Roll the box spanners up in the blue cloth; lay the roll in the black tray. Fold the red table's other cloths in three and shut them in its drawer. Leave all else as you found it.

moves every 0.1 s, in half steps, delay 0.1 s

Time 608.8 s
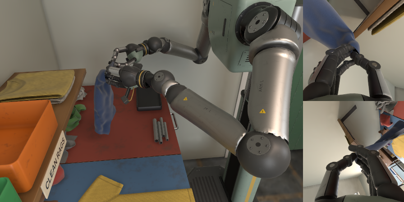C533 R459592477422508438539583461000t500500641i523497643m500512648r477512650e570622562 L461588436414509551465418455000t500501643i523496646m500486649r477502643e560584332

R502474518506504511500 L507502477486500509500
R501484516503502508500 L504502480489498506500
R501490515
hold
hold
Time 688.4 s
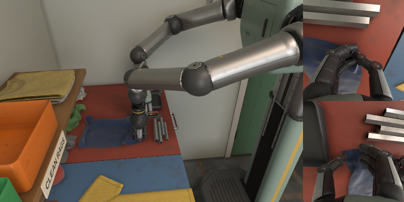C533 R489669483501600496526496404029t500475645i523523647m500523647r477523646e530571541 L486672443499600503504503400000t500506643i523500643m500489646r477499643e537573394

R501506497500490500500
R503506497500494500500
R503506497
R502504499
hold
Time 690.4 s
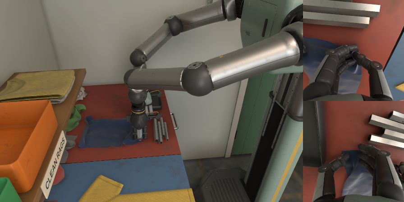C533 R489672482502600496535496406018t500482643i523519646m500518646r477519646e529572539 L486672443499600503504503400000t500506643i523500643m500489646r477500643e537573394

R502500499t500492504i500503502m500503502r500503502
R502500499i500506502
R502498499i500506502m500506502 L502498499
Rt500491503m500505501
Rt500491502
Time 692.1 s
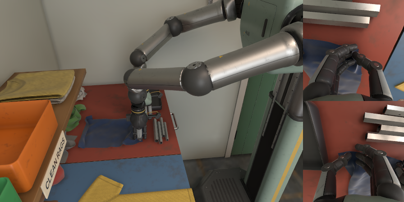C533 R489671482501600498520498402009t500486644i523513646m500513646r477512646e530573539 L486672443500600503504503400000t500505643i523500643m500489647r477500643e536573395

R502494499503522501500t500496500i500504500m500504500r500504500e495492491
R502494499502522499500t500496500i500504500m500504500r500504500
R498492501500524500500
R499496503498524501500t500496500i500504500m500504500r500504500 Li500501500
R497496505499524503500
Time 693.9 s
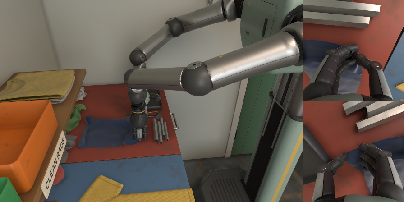C533 R487671483499600496478496403029t500476645i523523647m500523647r477523646e531574541 L486672443499600503504503400000t500505643i523501643m500489647r477500643e537573395

R500490500498496501500
R499490498498488501500
R501492497498480501500
R501496497498476501500t500500499
R499496498498476501500
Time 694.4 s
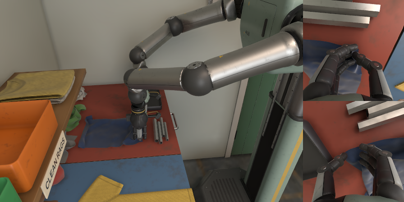C533 R487669483499600495486495401030t500475645i523523647m500523647r477523646e531573542 L486672443499600503504503400000t500505643i523501643m500489647r477500643e536573395

R499496498498478501500
R499498496496478499500
R499500498496476499500
R499500498498478501500
R501504497498484501500
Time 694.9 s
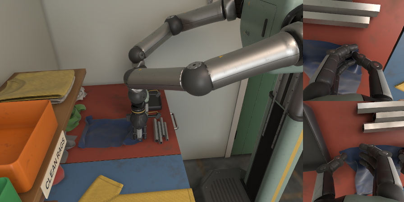C533 R486669483500600492508492401030t500475645i523523647m500523647r477523646e530572542 L486672443499600503504503400000t500505643i523501643m500489647r477500643e537573395

R501506497
R502508499500498500500
R504506499
hold
hold
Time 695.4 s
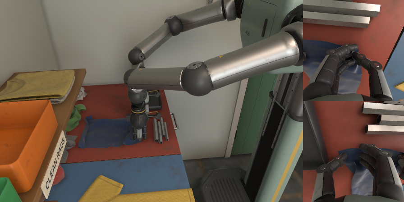C533 R486671482501600491516491402030t500475644i523523647m500523647r477523646e530572541 L486672443499600503504503400000t500505643i523501643m500489647r477500643e536573395

hold
R502500499t500500501
hold
Rt500500501
R502502499
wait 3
Rt500501500i500498500m500498500r500499500
Rt500502500i500499500m500499500
Rt500507498i500497499m500497499r500497499
Rt500503500i500498500m500498500r500498500
Rt500502500r500499500
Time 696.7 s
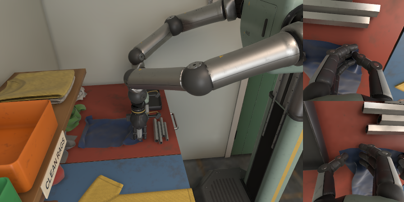C533 R486671483501600492516492402024t500479644i523521646m500521646r477521646e530572541 L486672443499600503504503400000t500505643i523501643m500489647r477500643e537573395

R504502499t500507498i500496499m500496499r500496499
Rt500501500i500498500m500498500r500498500
Ri500499500r500500501
Rt500505499i500497500m500497500r500498500
Rt500511496i500493498m500493498r500494498
R502502499t500514495i500492498m500492498r500492498
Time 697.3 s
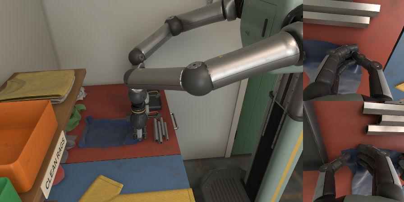C533 R486671482501600491516491402017t500483643i523518646m500518646r477520646e530572541 L486672443499600503504503400000t500505643i523501643m500489647r477500643e537573395

Ri500493498m500493498r500493498
Rt500508498i500495499m500495499r500494499
R502500499t500489505i500504502m500504502r500503502
R502498499t500487506
hold
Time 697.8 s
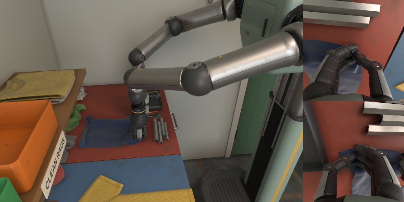C533 R486672482501600491516491402001t500493641i523512645m500511645r477512645e530573541 L486672443499600503504503400000t500505643i523501643m500489647r477500643e537573395

Rt500491503m500503501r500502501
Rt500492503 L502498499
Rt500491503
Rt500491503
R503498503t500491503
R503494503t500490503
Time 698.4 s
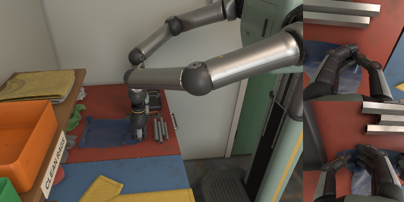C533 R486671482501600491516491402012t500485644i523515646m500515646r477516647e530573541 L486672443499600503504503400000t500505643i523501643m500488647r477499643e536573395

R501492504t500491503
R501492502t500491502i500503500m500503500r500502500
R502492499t500495501r500503500
R502492499500502500500t500501499
R500494500t500502498i500504500m500504500r500504500
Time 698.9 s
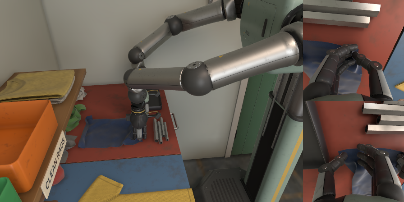C533 R486670483501600491515491402025t500475647i523517646m500518646r477518647e530572542 L486672443499600503504503400000t500505643i523501643m500488647r477500643e536573395

R498496501502502499500t500503498i500503500m500502500r500502500
Rt500499499i500505500m500505500r500504500
R501498502502502499500t500500499i500502500m500502500r500502500
R501498502t500496500i500505500m500505500r500505500
R501500502500502500500t500498500i500502500m500502500r500502500 L504498499
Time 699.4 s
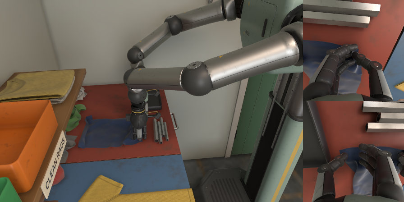C533 R485669483501600492513492401028t500477645i523522646m500522646r477522647e530571541 L486672443499600503504503400000t500505643i523501643m500488647r477500643e536573395

R501502502t500496500i500504500m500504500r500504500
R501506502
R502508499
R504506499
R502502499
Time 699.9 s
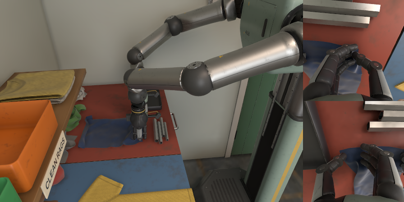C533 R485671484501600492513492401036t500473645i523526646m500526647r477526647e530572540 L486672443499600503504503400000t500505643i523501643m500488647r477500643e536573395

hold
Lt500489494
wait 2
Rt500499501 L503496503
L502494506
L503494508
L503492509
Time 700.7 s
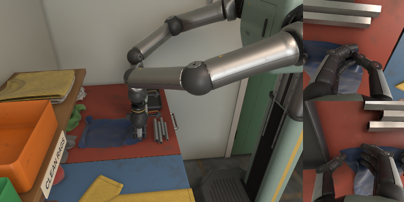C533 R485671484501600493513492401035t500473645i523526646m500526647r477526647e530572540 L486672443499600503504503400000t500504643i523501643m500488647r477500643e536573395

Rt500498501 L502492512
L502492512
L504492511
Rt500498500 L503492509
L501492510
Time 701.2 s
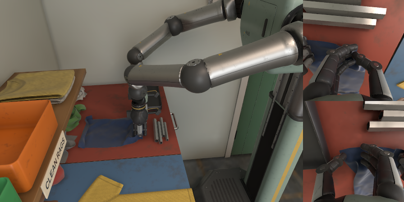C533 R485671484501600493513492401036t500473645i523526646m500526647r477526647e530572540 L486670447499600503504503400000t500504643i523501643m500488647r477500643e536572397

L503494508
L503496503
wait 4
R503504501
Rt500498501
Rt500501501i500498500m500498500r500498500
R503502501t500502500i500499500m500499500
R503502503500500500500t500506498i500497499m500496499r500496499
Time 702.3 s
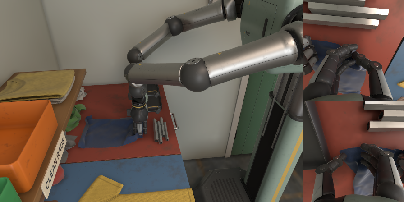C533 R485671484501600493513493401035t500473645i523526646m500526646r477525647e530572540 L486669448499600503504503400000t500504643i523501643m500488647r477500643e536572399

R501504504t500502500i500498500m500497500r500497500
R501502504i500499500m500499500r500499500
R503500503t500505499i500497500m500497500r500497499
R503502503t500500501i500498500m500498500r500497500
R501502504t500502501i500496500m500496500r500496500
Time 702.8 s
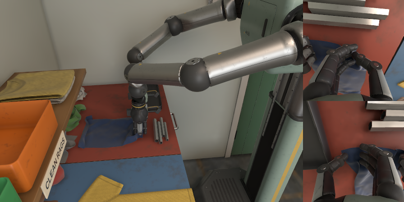C533 R485671485501600493513493401028t500477644i523524646m500523646r477522646e530572541 L486669448499600503504503400000t500504643i523501643m500488647r477500643e536572399

Rt500502502i500496501m500496501r500496501
R501502504t500502501m500496500r500496500
R501504504t500503501i500496500m500495500r500495500
R501504504t500503501i500495500m500495500
Rt500504499i500496499m500497499r500497499
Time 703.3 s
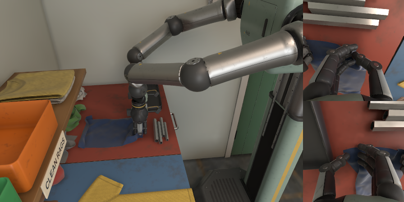C533 R485671486501600493513493401018t500482644i523519647m500517647r477517647e530572541 L486669448499600503504503400000t500504643i523501643m500488647r477500643e536572399

R503502501t500511496i500493498m500494498r500493498
R503502501t500515494i500491497m500491497r500491497
R503502503
R501500504i500494498m500494498r500494498
R501500504t500506498i500496499m500495499r500496499
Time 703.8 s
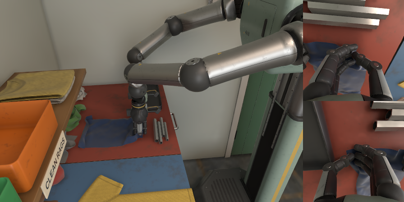C533 R485672487501600493513493401000t500495640i523509644m500509644r477508644e530572542 L486670448500600503504503400000t500504643i523501643m500488647r477500643e536572399

Rr500497499
R503502501i500498500m500494499r500497500
Rt500505498i500498500m500493498
Rt500506498r500498500
Ri500498500r500498500
Rm500492498
Rt500507497i500498500r500498500
R502498499m500491498r500498499
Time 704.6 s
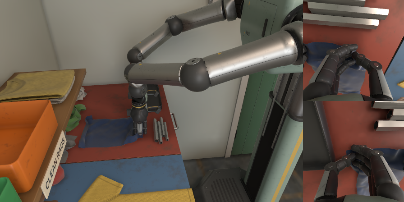C533 R484672487501600492513492401000t500497641i523503643m500509645r477502644e531572542 L486669448499600503504503400000t500504643i523501643m500488647r477500643e536572399

R502494499r500498499
R502492499t500507497i500499500r500498499
R503488501501496502500i500499500m500490497
R503484501501490502500r500498500
R502486499500482500500t500508496i500499500m500489496
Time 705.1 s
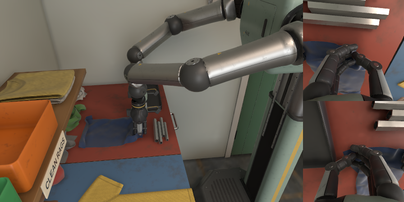C533 R484670487501600493515493401000t500498641i523501643m500510647r477500643e531572543 L486669448500600503504503400000t500504643i523501643m500488647r477500643e536572399

R501490497500474500500
R501494497500472500500t500503499i500502501m500492497r500502501
R499494498500472500500t500495502i500506502m500497499r500507503
R502496499501470502500t500490503i500509503m500501499r500511503
R502496499503470501500t500492503m500500499r500509503
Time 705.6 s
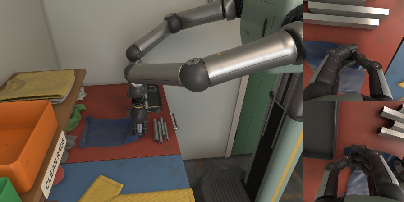C533 R484668487503600493538492408000t500496642i523504645m500510647r477503645e529569542 L486669448499600503504503400000t500504643i523501643m500488647r477500643e536572399

R500496500502472499500t500492502i500506501m500502499r500507501
R499494498500472500500m500502501
R502496499500472500500i500503500r500503500
R502496499501472502500t500497500m500502500
R502496499501472502500i500502500r500502500
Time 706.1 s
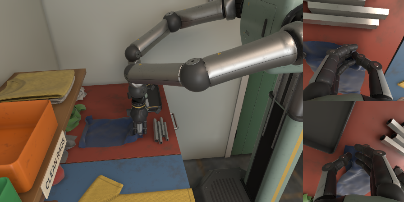C533 R483668487504600494562493422007t500487645i523511646m500512647r477512646e528567540 L486669448499600503504503400000t500504643i523501643m500488647r477500643e536572399

R502496499500472500500t500498500i500502500m500502500r500502500
R499496498500470500500
R499496498501470502500t500498500i500502500m500502500r500502500
R502496499501472502500m500502500
R502496499500472500500t500498500i500502500m500502500r500502500
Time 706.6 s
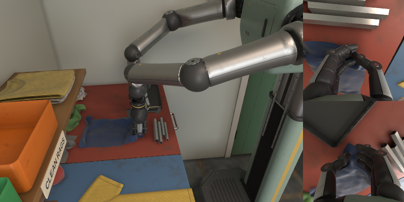C533 R483667488505600496581494441012t500484645i523514646m500514646r477514646e527565538 L486669448499600503504503400000t500504643i523501643m500488647r477500643e536572399

R499496498500472500500
R499496498501472502500t500498500i500502500m500502500r500502500
R502494499501472502500
R502496499500470500500t500498500i500502500m500502500r500502500
R502496499502470499500
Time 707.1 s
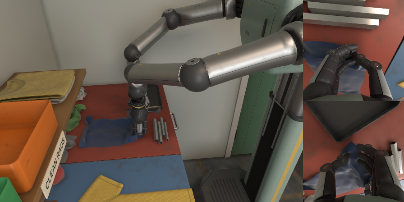C533 R483667487505600497593494465016t500482645i523516646m500516647r477516646e526563537 L486669448499600503504503400000t500504643i523501643m500488647r477500643e536572399

R502496499500472500500t500498500i500502500m500502500r500502500
R500494500501472502500
R500496500501472502500t500498500i500502500m500502500r500502500
R501496497500470500500e494488481
R502496499500472500500t500498500i500502500m500502500r500502500
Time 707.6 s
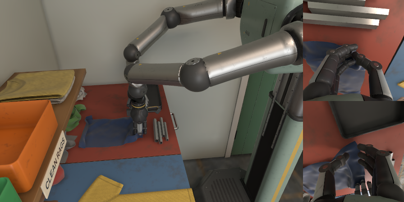C533 R482666487505600499599494492021t500480645i523519646m500519647r477519647e526561535 L486669448499600503504503400000t500504643i523501643m500488647r477500643e536572399

R499494498501472502500r500501500
R502496499500472500500t500498500i500502500m500502500r500502500
R502496499500470500500m500501500r500501500
R502496499501472502500t500498500m500501500r500502500
R502496499501474502500i500501500m500501500r500501500
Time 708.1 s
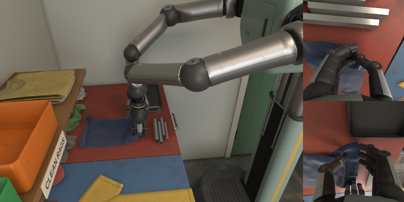C533 R482666488505600501598495519025t500478645i523521646m500521647r477521647e525558533 L486669448499600503504503400000t500504643i523501643m500488647r477500643e536572399

R502496499500476500500r500501500
R502496499500480500500m500501500
R502496499500486500500
R502498499
hold
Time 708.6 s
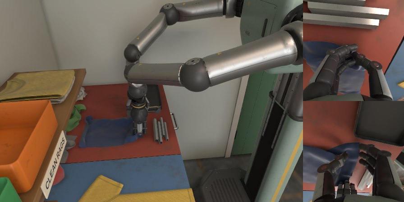C533 R481665487505600502593495536027t500477645i523522646m500522647r477522647e524556532 L486669448499600503504503400000t500504643i523501643m500488647r477500643e536572399

hold
hold
R500500500502502499500t500499500i500501500
R496504501502506499500t500498500i500502500m500501500r500502500
R494506502500510500500
R492508503500512500500m500502500
